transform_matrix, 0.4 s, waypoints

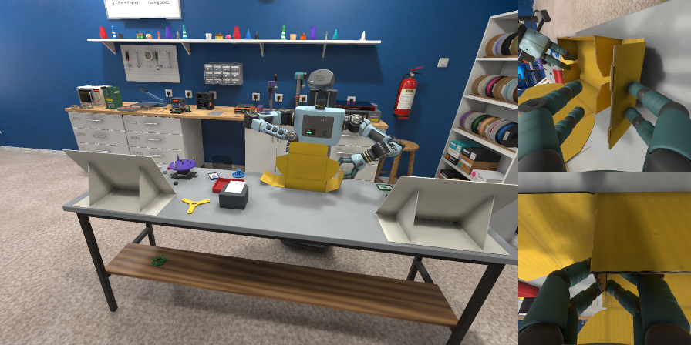R 506 -105 43, 57 4 -82, -6 100 0, 0, tips 18 -6 130, 19 6 130, -19 7 130, -19 -5 130. L 490 169 102, 4 -78 -63, -4 63 -78, 53, tips 19 35 131, 19 -34 131, -19 -34 131, -19 35 131. Base. Camera 1760 104 637, -87 -26 -42, -30 96 2
right matrix: -0.821 -0.055 0.568 0.506 -0.043 0.998 0.035 -0.105 -0.569 0.004 -0.822 0.043; gripper: 0.000; thumb: 0.018 -0.006 0.130; index: 0.019 0.006 0.130; middle: -0.019 0.007 0.130; ring: -0.019 -0.005 0.130
left matrix: -0.998 -0.042 0.043 0.490 -0.060 0.626 -0.777 0.169 0.006 -0.778 -0.628 0.102; gripper: 0.053; thumb: 0.019 0.035 0.131; index: 0.019 -0.034 0.131; middle: -0.019 -0.034 0.131; ring: -0.019 0.035 0.131
base: 0.000 0.000 0.000

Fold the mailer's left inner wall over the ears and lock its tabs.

right matrix: -0.832 -0.053 0.552 0.508 -0.043 0.999 0.031 -0.106 -0.553 0.002 -0.833 0.035; thumb: 0.018 0.012 0.119; index: 0.019 -0.024 0.110; middle: -0.019 -0.024 0.109; ring: -0.019 0.026 0.109
left matrix: -0.998 -0.037 0.044 0.493 -0.057 0.599 -0.798 0.131 0.004 -0.800 -0.600 0.122; gripper: 0.052; thumb: 0.019 0.033 0.131; middle: -0.019 -0.035 0.131; ring: -0.019 0.034 0.131
